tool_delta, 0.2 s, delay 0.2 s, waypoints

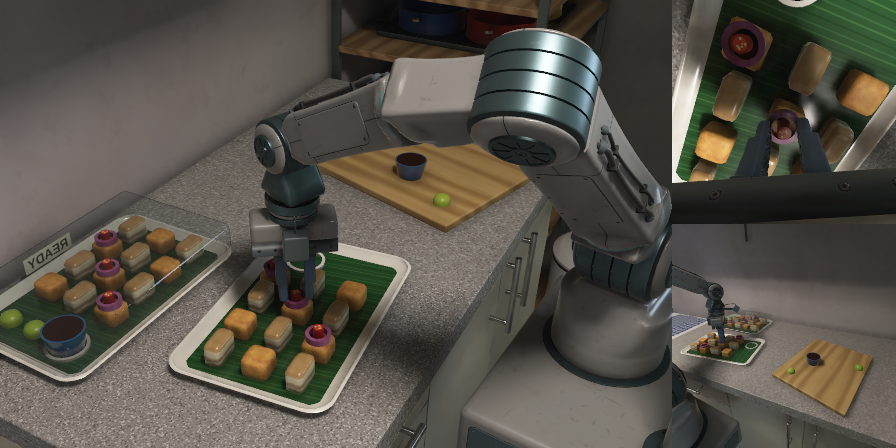R -55 627 827, 0 100 1, 99 0 12, 24. Camera 682, 0 53 85, 100 0 0

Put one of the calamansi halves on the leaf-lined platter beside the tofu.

R504506485500501499518
